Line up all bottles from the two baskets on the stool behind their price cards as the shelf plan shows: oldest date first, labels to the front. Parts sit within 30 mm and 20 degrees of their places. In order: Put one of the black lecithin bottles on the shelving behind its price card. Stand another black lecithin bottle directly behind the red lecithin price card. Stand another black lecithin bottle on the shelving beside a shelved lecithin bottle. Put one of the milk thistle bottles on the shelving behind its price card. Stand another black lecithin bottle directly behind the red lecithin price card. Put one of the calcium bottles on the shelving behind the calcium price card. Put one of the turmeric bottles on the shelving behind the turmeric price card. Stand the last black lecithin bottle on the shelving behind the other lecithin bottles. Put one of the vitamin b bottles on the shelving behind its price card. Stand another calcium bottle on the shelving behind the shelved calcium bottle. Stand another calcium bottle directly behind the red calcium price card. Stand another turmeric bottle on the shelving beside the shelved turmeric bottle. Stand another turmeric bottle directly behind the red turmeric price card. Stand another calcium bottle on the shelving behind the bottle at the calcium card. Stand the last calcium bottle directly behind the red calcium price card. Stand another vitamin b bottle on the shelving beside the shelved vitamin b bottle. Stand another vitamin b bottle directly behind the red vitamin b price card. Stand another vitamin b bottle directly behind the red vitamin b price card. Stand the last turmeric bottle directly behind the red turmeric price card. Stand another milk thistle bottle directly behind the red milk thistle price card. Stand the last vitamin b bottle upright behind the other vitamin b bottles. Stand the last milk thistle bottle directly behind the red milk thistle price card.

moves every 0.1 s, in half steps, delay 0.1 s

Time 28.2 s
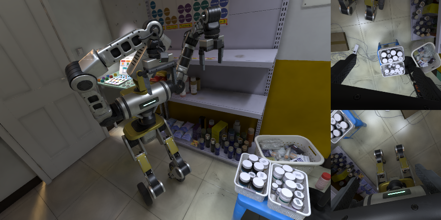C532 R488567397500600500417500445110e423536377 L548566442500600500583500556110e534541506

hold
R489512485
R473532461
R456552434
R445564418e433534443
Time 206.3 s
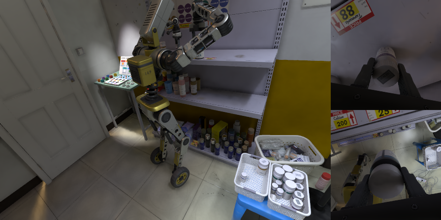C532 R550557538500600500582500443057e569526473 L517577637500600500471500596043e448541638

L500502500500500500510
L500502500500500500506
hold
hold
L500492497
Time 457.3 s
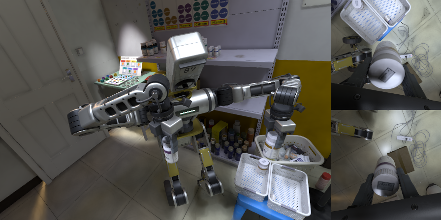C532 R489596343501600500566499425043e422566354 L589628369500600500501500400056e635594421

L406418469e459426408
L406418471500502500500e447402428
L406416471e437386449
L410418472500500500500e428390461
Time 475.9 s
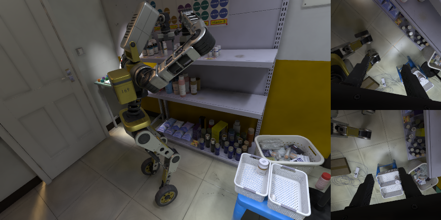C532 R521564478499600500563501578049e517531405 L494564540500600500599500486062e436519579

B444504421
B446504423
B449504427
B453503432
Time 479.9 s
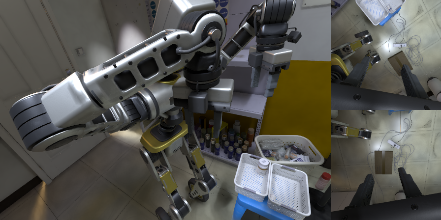C532 R514564322500600500591501458049e448531303 L567564363500600500510500401062e592520430

hold
R500502500 L500502500
R500510500e500510500 L500510500e500510500
R500524500e500526500 L500524500e500526500
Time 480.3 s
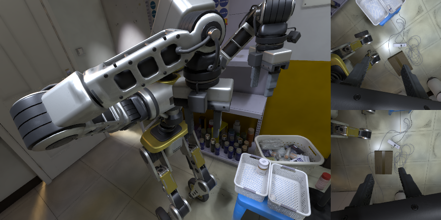C532 R514565322499600500591501458049e448531303 L567565363500600500510500401062e592520430

R500538500e500540500 L500538500e500540500
R500548500e498546499 L500548500e502546501
R500554500e500548497 L500554500e503546500
R500550500e500546497 L500550500e503544500
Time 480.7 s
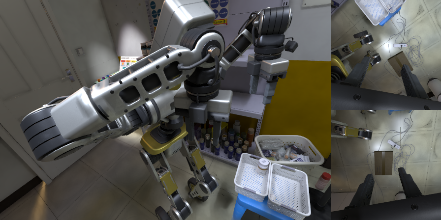C532 R514574322500600500591501458049e447541303 L567574363500600500510500401062e593529430

R500544500e500542500 L500544500e500542500
R500542500e500542500 L500542500e500542500
R500542500e500542500 L500542500e500542500
R500540500e500540500 L500540500e500540500
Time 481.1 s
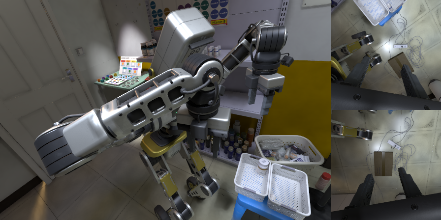C532 R514584322500600500591501458049e447550303 L567584363500600500510500401062e593539430

R500538500e500540500 L500538500e500540500
R500538500e500540500 L500540500e500540500
R500540500e500540500 L500540500e500540500
R500536500e499538502 L500536500e497538500
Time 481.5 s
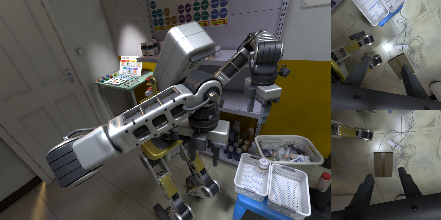C532 R514592322500600500591501458049e447559303 L567593363500600500510500401062e593547430

R500524500e501532506 L500524500e496534499
R500510500 L500510500
hold
hold
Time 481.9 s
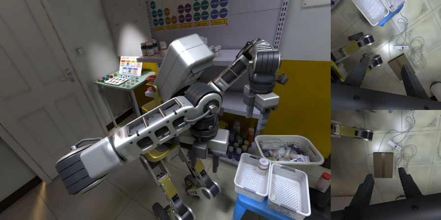C532 R514596322499600500591501458049e448563303 L567596363500600500511500401062e592552430

hold
hold
L513536502500494500480
L528572503500486500500
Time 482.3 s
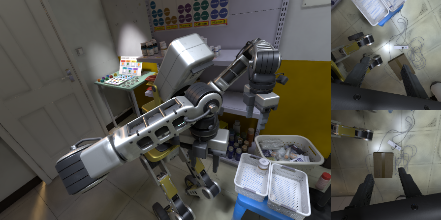C532 R514596322500600500591501458049e448563303 L568599363500600500512500401047e593553430

L541602506500480500500
L545614506500478500500
L547620508500478500500
L548620506500478500500e528542506
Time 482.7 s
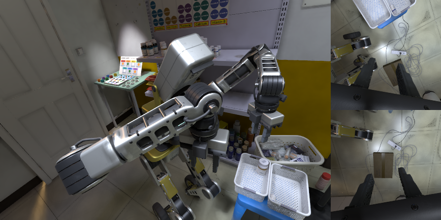C532 R514596322500600500591501458049e448563303 L577623365500600500527500404042e601561432

L548620506500476500500e533554502
L548620506500476500500e538568499
L548622506498478499500e539578502
L546622505498478499500e533580500
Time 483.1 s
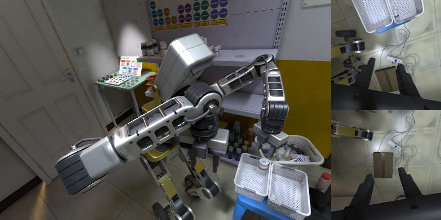C532 R514596322500600500591501458049e448563303 L588649366500600500543500410042e608575433

L546620505500476500500e527578500
L548620506500476500500e522580501
L548620506498476499500e515574496
L548620506498478499500e511574496
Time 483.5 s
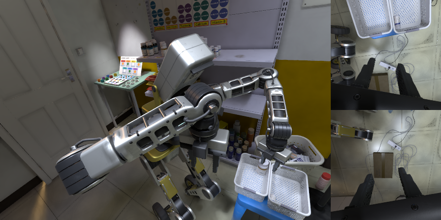C532 R514596322500600500591501458049e448563303 L597675368500600500558501419042e613592432

L548618506498478499500e508570493
L548620506500476500500e504562485
L548620506498476499500e498560479
L549620504498478499500e496570479
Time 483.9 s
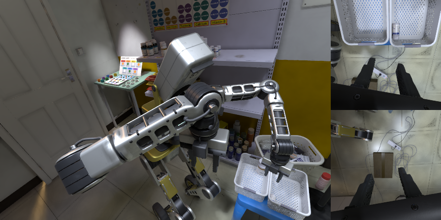C532 R514597322499600500591501458049e448563303 L608701370500600500572501430042e614606429

L549618504498478499500e491574476
L546618505498476499500e486572472
L540604503498480499500e483564470
L533584500498484499500e482554471
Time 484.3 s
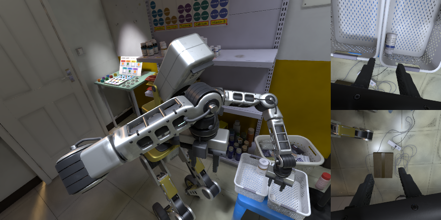C532 R514596322499600500591501458049e448563303 L617726371500600501582500442042e611621423

L521546498498490499500
hold
hold
L498500499
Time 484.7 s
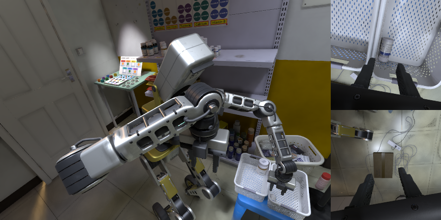C532 R514596322500600500591501458049e448563303 L620732371500600500584500446042e610625421

L503504500
L518514503
L534528505
L531548506502498501500
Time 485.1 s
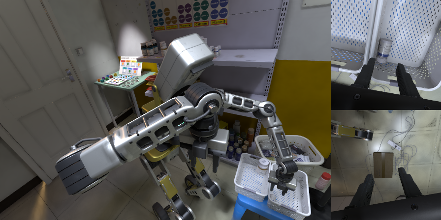C532 R514596322500600500591501458049e448563303 L622734372500600500584500446042e609627421

L518564503
L506568499
L503564500
L500550500498500499500
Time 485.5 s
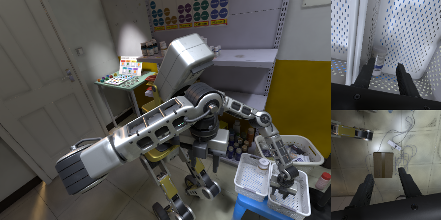C532 R514596322500600500591501458049e448563303 L626749372499600501585501447042e602641414

L501534498
L510516493
L518504489
L521506486
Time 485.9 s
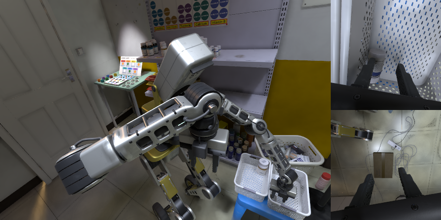C532 R514596322500600500591501458049e448563303 L628753371500600500585500447042e596646410

L520506487
L514506491
hold
L501506498
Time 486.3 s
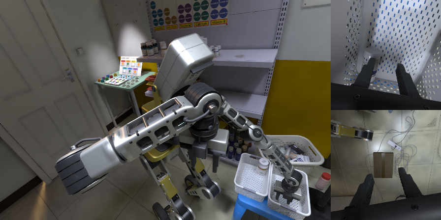C532 R514597322500600500591501458049e448563303 L631753369499600500585501447042e590650403

L500506500
hold
hold
Le504500505
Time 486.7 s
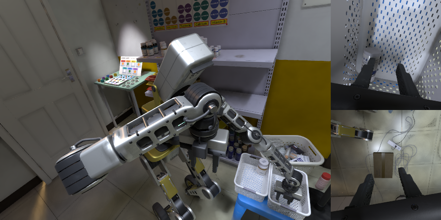C532 R514596322500600500591501458049e448563303 L631753369499600500585501447042e588651402

R500504500 Le521494516
R500510500e500512500 Le534490525
R501518498e500518500 L500504500e538492529
R501522498e500522500 Le537494528
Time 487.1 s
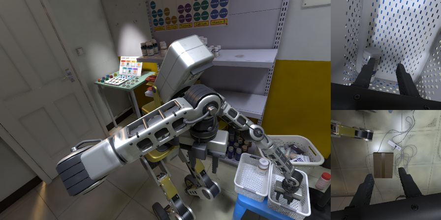C532 R514599322500600500591501458049e448565303 L631753369499600501585501447042e594649406

R503526500e500526500 Le535496526
R502526501e500528500 Le530498523
R500524500e500526500 L499506502e524500518
R500522500e500522500 Le518500513
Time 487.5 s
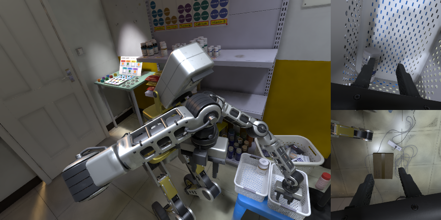C532 R514604322500600500591501458049e448571303 L631753369499600500585501447042e600648411

R501516498e500516500 Le513502510
R503510500e500510500
hold
hold
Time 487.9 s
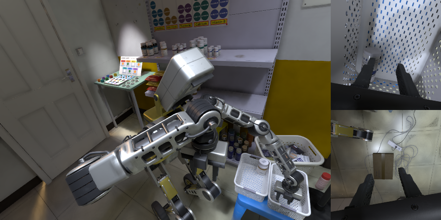C532 R514606322500600500591501458049e448573303 L631753369499600500585501447042e602648412

R500500500
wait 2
L505510496
L513512492
L516516492500500497500
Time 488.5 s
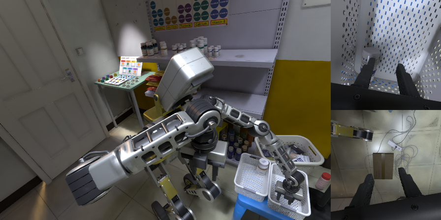C532 R514606322500600500591500458049e448573303 L633753368500600500585500447041e601650410

L512516494
L507516498
L499510502
R500500500 L498484499
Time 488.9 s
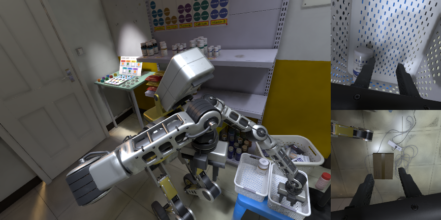C532 R514607322499600500591501458049e448573303 L635755367500600500585500447042e598653407

L499464502
L485464506
L472474511
L458482516
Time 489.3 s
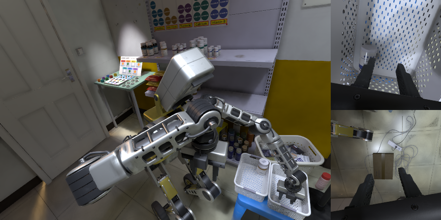C532 R514606322499600500591501458049e448573303 L632748368501600500585499447042e605644414

L455488516
L469492512
L489498504
hold
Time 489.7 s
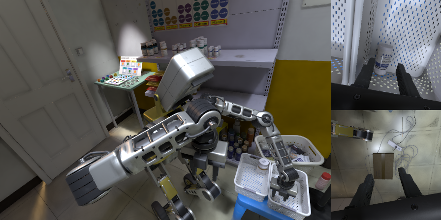C532 R514606322499600500591501458049e448573303 L625746370501600500585499447042e608640418

hold
L504520508500498503500
L508538516500494503500
L506540515
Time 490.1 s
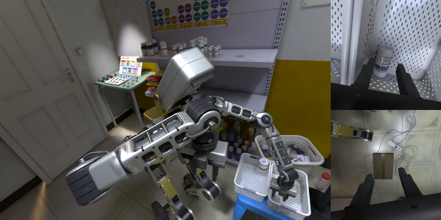C532 R514607322499600500591501458049e448573303 L626750372500600500586501449042e606643417

L504532505
L500530500
L500528500
L500516500
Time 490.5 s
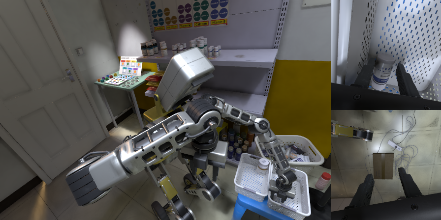C532 R514606322499600500591501458049e448573303 L626757373499600500586501449042e603649415

hold
hold
L500500500500500500460
L500500500500500500460
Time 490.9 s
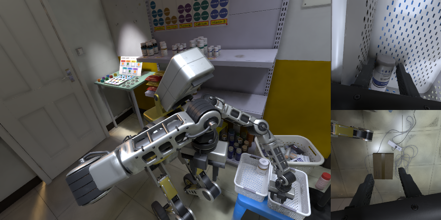C532 R514606322499600500591501458049e448573303 L626758373500600500586500449033e603649415

L500500500500500500490
L500500500500500500490
L500496500500500500490
L500474500
L500444500
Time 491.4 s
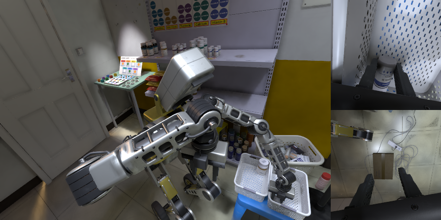C532 R514607322499600500591501458049e448573303 L626756373500600500586500449032e604647416

L502412501
L500390500
L498376499500504503500
L492374497500508503500
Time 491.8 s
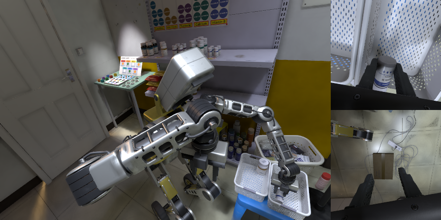C532 R514607322499600500591501458049e448573303 L626737373500600500586500449032e610635422

L474378488499512502500
R503502500501506498500 L454384478496514505500e510438530
R515518504509532492500 L435392466492516511500e506450519
R531534506518562483500 L421402458486516519500e503464520
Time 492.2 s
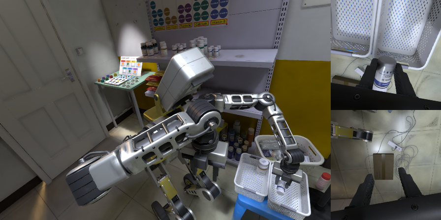C532 R515608322502600503586500450049e447573303 L618709368496600496580501440032e614618433

R537540508523576482500 L411410456483516522500e501474518
R538540509528578483500 L408412453482516524500e501480508
R538540509531576486500 L404414451480516523500e500482503
R538540506534576488500 L404416451478514523500e500486497
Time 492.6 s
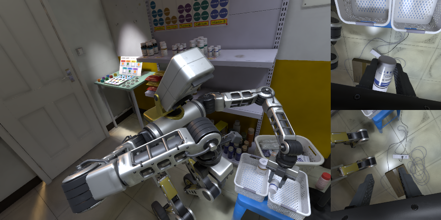C532 R523617324519597516546506411049e443577301 L598690358479597484572504431032e614613435

R538538506537576490500 L404416451478514523500e501490496
R537538508540574493500 L404416451476514522500e500490490
R537538508544572495500 L404416451474514521500e499488484
R537538508547568498500 L404416451473514522500e499490482
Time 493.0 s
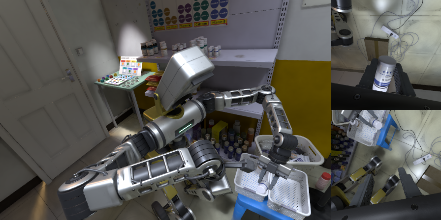C532 R531625326536589529494533406049e440582299 L578672347463588470564501423032e614610432

R538536506550566500500 L404414451473514522500
R538536506553564502500 L406416452474512521500
R537538508556562505500 L417424458477510518500
R532534507555556506500e500522493 L432436464479508514500
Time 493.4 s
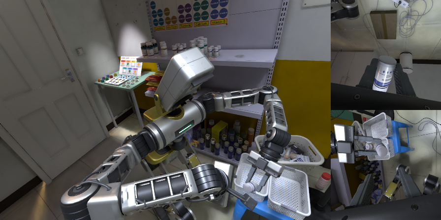C532 R540633328551576540454564438049e440588296 L559654336448575459557495418032e614609426

R520520503535536504500 L460462480488506509500
R507506500
L500498500499500502500
R500500500
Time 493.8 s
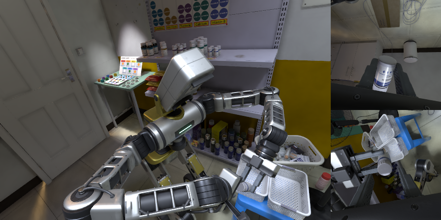C532 R542636328556571543444571457049e440589296 L554649334444571457555493417032e613608424

R503502502
R517514508
R530528513
R531530516502500501500
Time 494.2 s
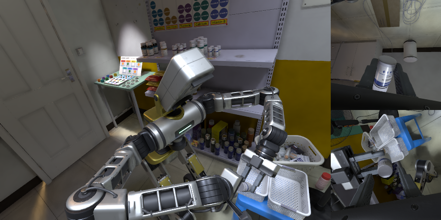C532 R546639330556571543444571456049e444589295 L554649334444570456556493417032e613609424

R522526514
R518522513
R516520512
hold
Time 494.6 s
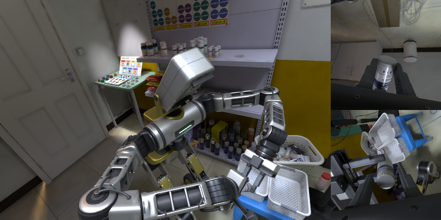C532 R550644333555571544444571457049e450590295 L554649334444570456555493417032e613609424

R503504502
hold
R499500502
R497500500500500500460
R498500499500500500460
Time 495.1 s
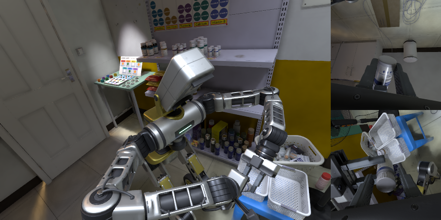C532 R550644333555571544444571457049e450590295 L554649334444570456555493417032e613609424

R500500500500500500460
R500500500500500500490
R500500500500500500490
R500500500500500500490
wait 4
L500500500500500500518
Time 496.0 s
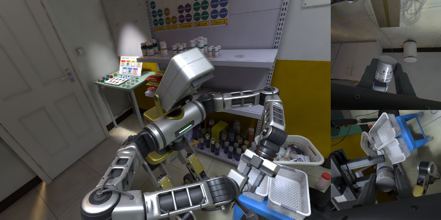C532 R550644333556571544444571457032e450590295 L554649334444570456555493417032e613609424

hold
hold
hold
L510488507
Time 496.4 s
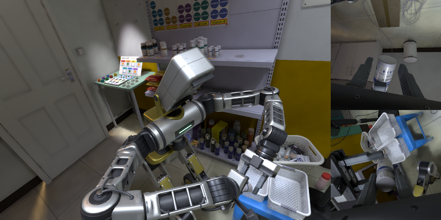C532 R550644333556571544444571457032e450590295 L554649334444570456555493417050e613609424

L526468519
L539446534501500498500
L544430545505500494500
R486486495495500506500 L537424548513500482500
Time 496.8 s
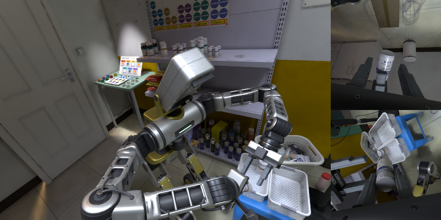C532 R550644333555571544444571457032e450590295 L561639340446572457556493417050e614605432

R464462488486500519500e484448521 L525430546523500470500
R443440482477500528500e478426533 L517434548529500462500
R433432482475500534500 L511436548531500458500
R427428480472500537500 L508434549532500457500
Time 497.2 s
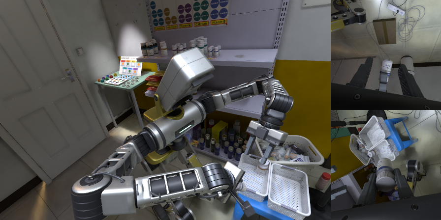C532 R540633330542585532433553448032e446578300 L565624351466590473554495416050e611592431

R427426478472500537500 L508432549534500458500
R427424480472500537500 L510432547533500460500e460420470
R427424480474500538500 L509436544529500462500e452416481
R428426479472500537500 L508452533522500471500e457434490
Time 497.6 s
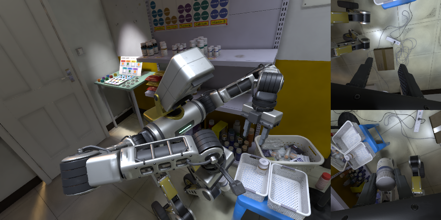C532 R524618325518597513423522440032e443566308 L567610361494600495553499415050e603575425

R433430480475500534500 L504478515511500486500e476468495
R451448486481500526500 L500496503
R478474493492500514500
R494494498
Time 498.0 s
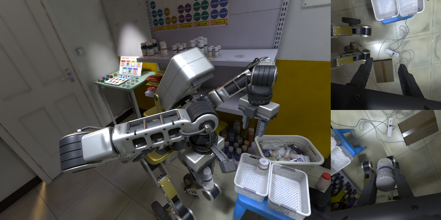C532 R514607322501600500421500439032e442561314 L567607363500600500553500415050e600571425

hold
hold
R501500498500474500500e501502498 L516530515500504500510e505504526
R501500498500446500500 L534564531500506500500e520520547
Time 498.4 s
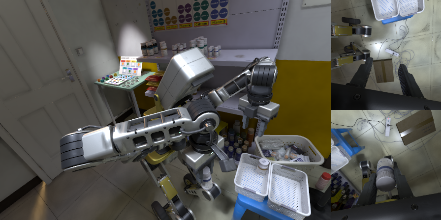C532 R514607321500600500426500433032e442561314 L568609364500600500552500415060e600571427

R502500501500434500500 L549588544500508500500
R500500500500434500500 L554598548500510500500
R500500500500436500500 L557604550500512500500
R500500500497436500500e504512488 L559604552500512500500
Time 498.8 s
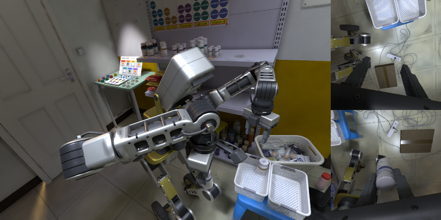C532 R514607321500600500466500406032e443564310 L579629374500600500546500411060e607584440

R500500500499436502500 L559604552500512500500
R500500500500436500500 L556604552501512498500
R500500500500436500500e504514488 L556604552501510498500
R500500500500434500500 L557604550500510500500
